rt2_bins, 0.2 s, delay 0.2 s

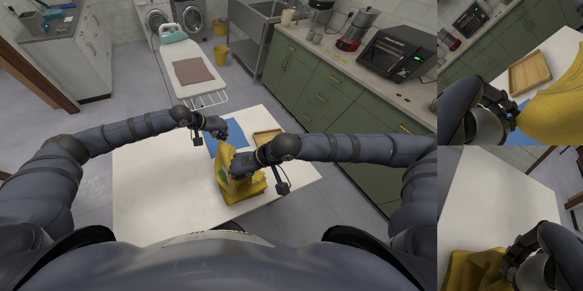R 315 -83 224, 4 -9 -100, 2 100 -9, 0, tips 18 45 122, 21 60 126, 4 56 125, -13 51 122, -28 53 109. L 490 -9 226, 6 -15 -99, -38 91 -16, 0, tips 14 -50 121, 24 -57 126, 4 -52 124, -13 -49 122, -28 -50 109. Base. Head 0 57. Camera 120 0 743, 54 0 -84, 0 -100 0

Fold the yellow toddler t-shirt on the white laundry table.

0 129 142 135 125 128 133 254 128 128 128 128 128 128 128 128 128 128 128 128 128 128 128 130 142 135 127 128 128 254 128 128 128 128 128 128 128 128 128 128 128 128 128 128 128 128 128 128 128 128
